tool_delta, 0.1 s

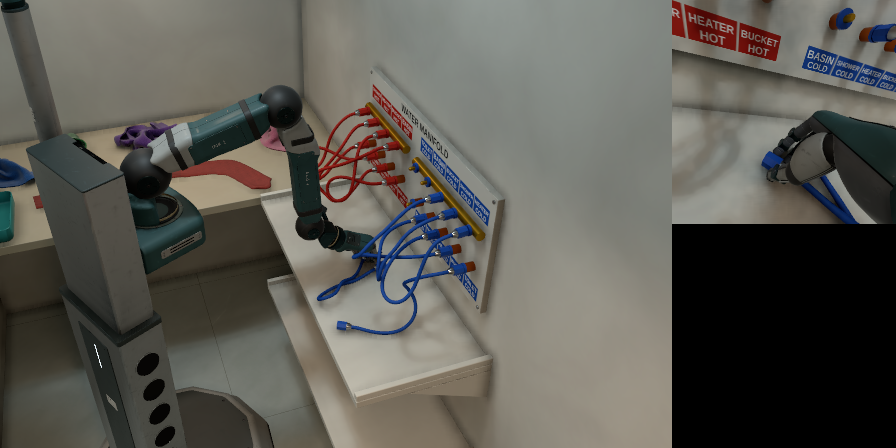R 78 1245 1544, 18 88 43, 98 -11 -18, 15, tips 14 29 127, 22 61 127, 1 56 126. Base. Camera 2046, 0 59 81, 100 0 0

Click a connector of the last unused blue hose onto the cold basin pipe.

R499498502501500500486t501524492i499486496m504486491 B500500500
